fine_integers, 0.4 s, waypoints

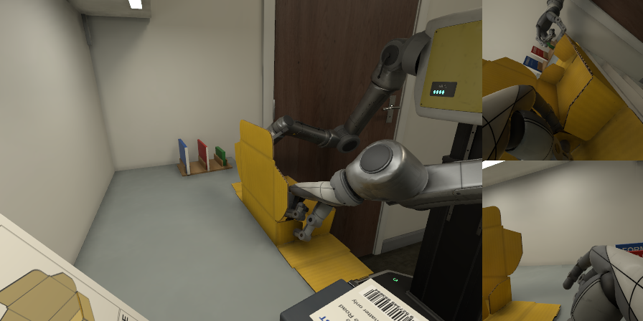R 609 -315 52, 35 73 -59, 90 -7 44, 37, tips 13 14 128, 16 87 129, 7 47 81, -11 43 72. L 653 57 27, 43 -7 -90, -13 98 -14, 0, tips 19 -45 122, 20 -58 124, 7 -49 68, -11 -47 60. Base. Camera 892 441 343, -30 -90 -32, -95 32 -2
60851,-31526,5209,-17158,-19583,-12691,3657,1317,1425,12817,1644,8700,12907,706,4705,8054,-1096,4341,7160,65256,5672,2653,-2225,26889,-1452,0,1870,-4472,12208,1989,-5787,12355,720,-4864,6757,-1081,-4670,6045,0,0,0

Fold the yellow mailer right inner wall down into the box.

61019,-32140,3378,-18076,-17802,-13462,2905,1372,1755,12638,1657,8174,12529,708,4713,7997,-1097,4342,7061,65242,5768,2394,-2227,26915,-1462,0,2076,-6298,11346,2291,-4069,11257,720,-4890,6768,-1079,-4599,6080,-4,4,1
